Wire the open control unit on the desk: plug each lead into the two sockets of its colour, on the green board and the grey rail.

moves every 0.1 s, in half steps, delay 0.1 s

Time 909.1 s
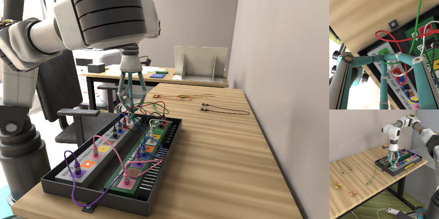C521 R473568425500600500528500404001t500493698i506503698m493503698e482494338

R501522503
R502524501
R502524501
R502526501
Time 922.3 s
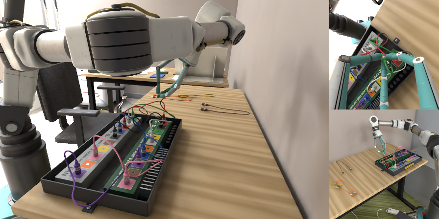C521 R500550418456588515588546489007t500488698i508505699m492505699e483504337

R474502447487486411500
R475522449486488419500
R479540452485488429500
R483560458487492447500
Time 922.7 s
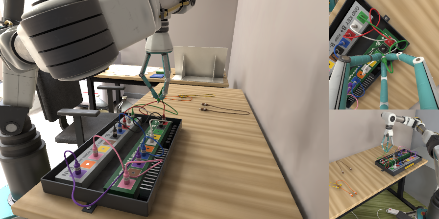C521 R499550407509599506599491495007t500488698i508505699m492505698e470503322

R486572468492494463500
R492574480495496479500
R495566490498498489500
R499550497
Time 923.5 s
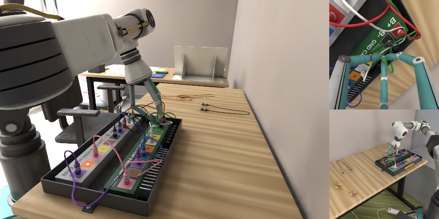C521 R498567399538592501592462501007t500488698i508505699m492505699e459509312

hold
R501512498500498511500
R503520492503496522500
R503524492
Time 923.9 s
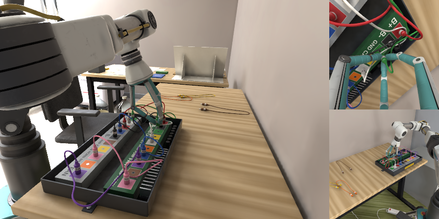C521 R498568398535594501594465502007t500488698i508505699m492505699e459509312

R501520498500498511500
R494512506
R490506511
R487504514
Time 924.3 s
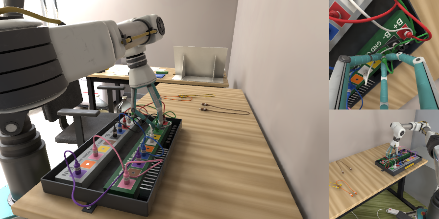C521 R497571398528596503596472503007t500488698i508505699m492505698e458510311

R487502514
R487502514
R487502514
R492496510
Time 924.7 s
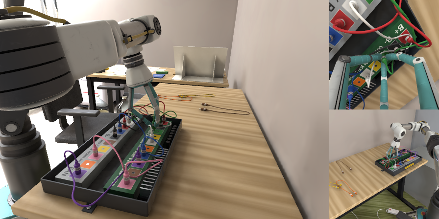C521 R494571400528596503596472503007t500488698i508505699m492505699e460509312

R502490505
R520486496
R535486491
R530490492
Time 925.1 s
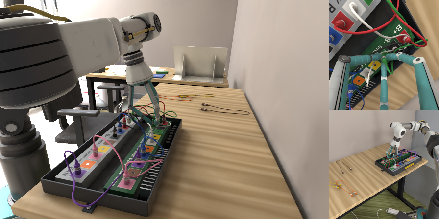C521 R496569400528596502596472503007t500488698i508505699m492505699e460509313

hold
hold
hold
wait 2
R493512502501502498500
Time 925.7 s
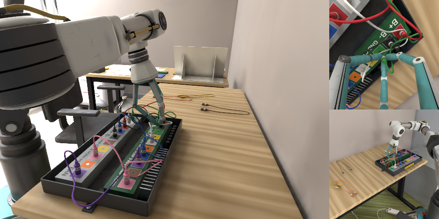C521 R498568399528596503596472503007t500488698i508505699m492505699e460509313

R485518501501502496500
R485522501
R493518502
R504512499
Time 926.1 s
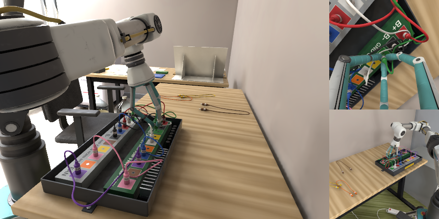C521 R496571399530595503595470502007t500488698i508505699m492505699e458510312

R513506494
R516502491
R518504490
R518504490
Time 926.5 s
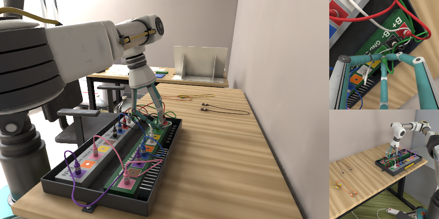C521 R498571397530595503595470502007t500488698i508505699m492505699e457510311

R517502489
R517502489
R516502491
R510496495
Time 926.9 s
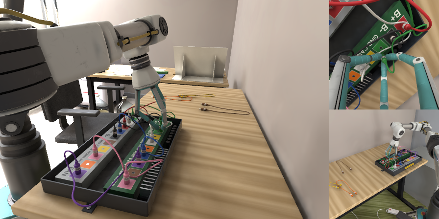C521 R501571395530595503595470502007t500488698i508505699m492505699e455510310

R501490504
R486486521
R477486536
R481492531
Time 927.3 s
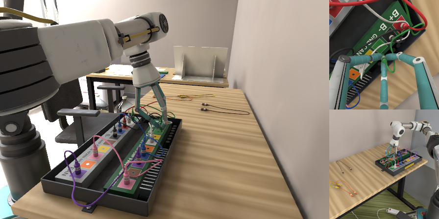C521 R500569396530595503595470502007t500488698i508505699m492505699e456510310

hold
R498500506
hold
R501502504
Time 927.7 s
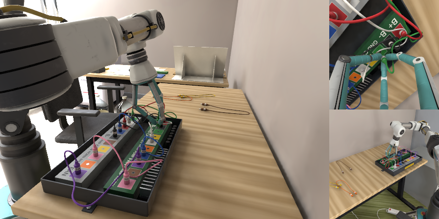C521 R499568399530595503595470502007t500488698i508505699m492505699e459509312

R501504503
R499510496501500503500
R501518492502500505500
R501520492
R501518498
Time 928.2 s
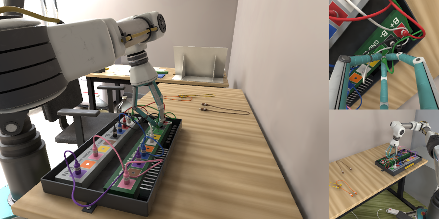C521 R498570398528596504596472501007t500488698i508505699m492505699e458510311

R496510505499500502500
R490506511
R488504515
R488504515
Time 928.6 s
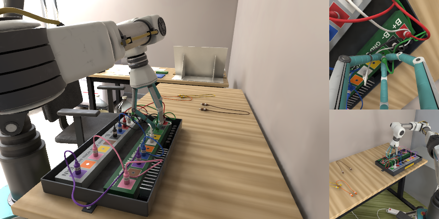C521 R497571398527596504596473501007t500488698i508505699m492505698e457510311

R488504515
R487504514
R487504514
R488504515
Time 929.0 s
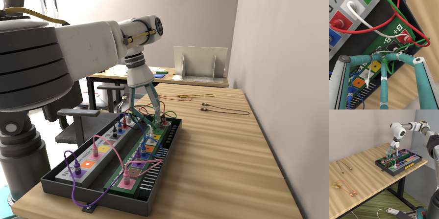C521 R495571400527596504596473502007t500488698i507505699m492505698e459510312

R488504515
R488502515
R492496510
R503490503
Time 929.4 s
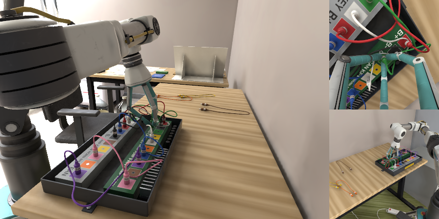C521 R493571402527596504596473502007t500488698i507505699m492505699e461510314

R525486490
R543486479
R538492482
hold
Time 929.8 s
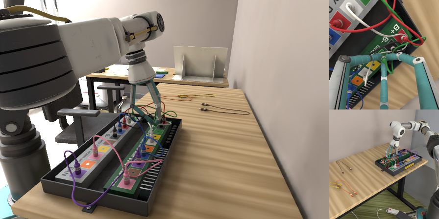C521 R497569400527596504596473501007t500488698i507505699m492505699e460509313

hold
hold
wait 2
R508502496499498502500
R513504492501498503500
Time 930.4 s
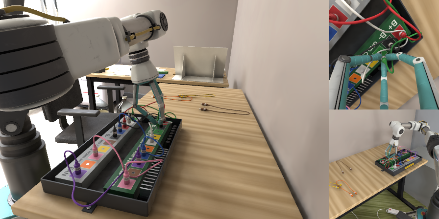C521 R498568399527596504596473502007t500488698i508505699m492505699e459510312

R513510492
R507516498
R499514504
R493508508
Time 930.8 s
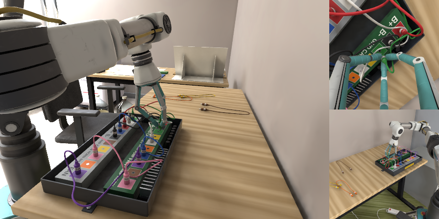C521 R500570398526596505597474502007t500488698i508505699m492505699e458510311

R491502507
R493502508
R498508506
R501514504499500502500
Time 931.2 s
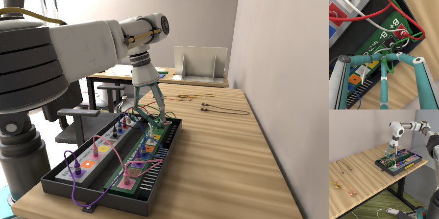C521 R499570399526596505596474502007t500488698i508505699m492505699e458510311

R502514501
R504510501
R503508503
R502508507
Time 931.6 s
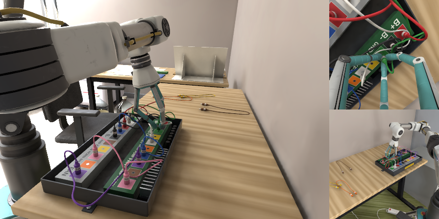C521 R499572399526597505597474502007t500488698i508505699m492505699e458510312

R497508508
R494508504
R494508500
R497508497
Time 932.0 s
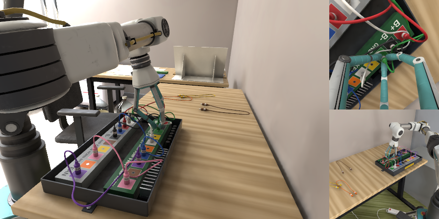C521 R498572399526597505597474502007t500489698i507506699m492505698e459510312

R503508497
R506508500
R504510501
R499512504
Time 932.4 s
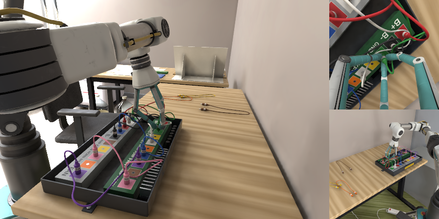C521 R499572399526597505597474502007t500489698i507506699m492505699e458510311

hold
R499510504
hold
hold
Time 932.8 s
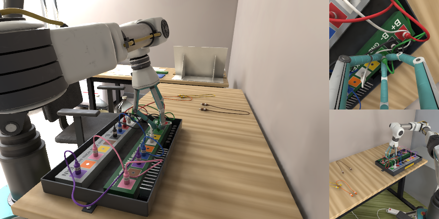C521 R498572399526597505597474502007t500489698i507506699m492505698e458510311

R499510502
hold
R500512500
R502512501
R503512503
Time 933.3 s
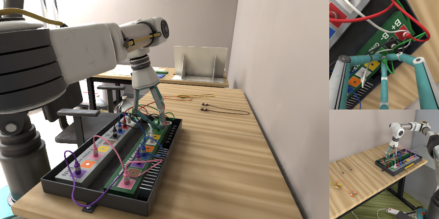C521 R498573399526596505597474502007t500489698i507506699m492505698e458510311

R502514507
R498514506
R497514503
hold
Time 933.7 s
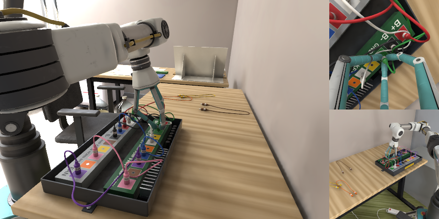C521 R498573399526596505597474502007t500489697i507506699m492506698e458510312

hold
R502514501
hold
hold
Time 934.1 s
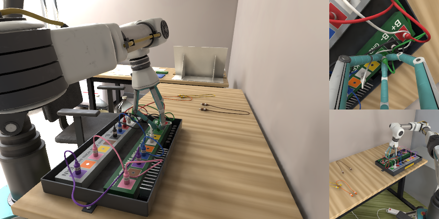C521 R498573399526596505597474502007t500489697i507506699m492506698e458510312

R499512502
hold
hold
R501508503t500509497i485489493m514490494
